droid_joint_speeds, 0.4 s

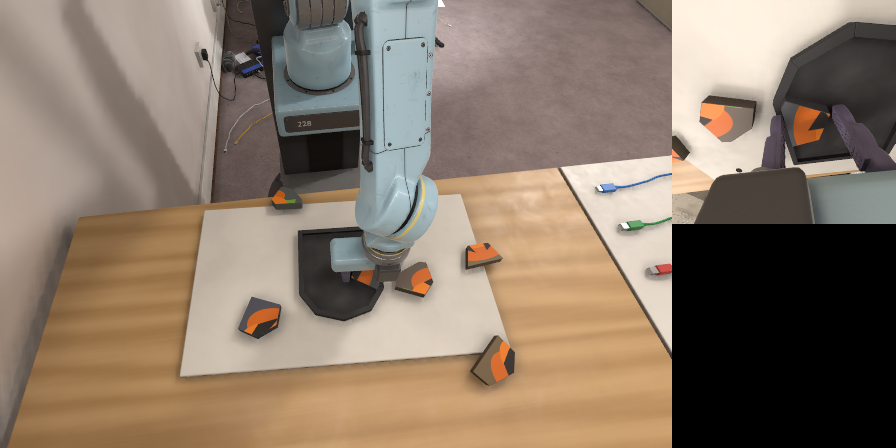R joints -8 45 -4 104 -5 35 -4, 574 46 35, 1 0 -100, -6 -100 0, 49. Torso joints 477. Base. Camera 812 -50 575, -53 6 -84, 12 99 -1

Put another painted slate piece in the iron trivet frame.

[0.09, -0.09, 0.05, -0.01, -0.11, 0.11, -0.21, 0.10, 0.000, 0.000, 0.000, 0.000]
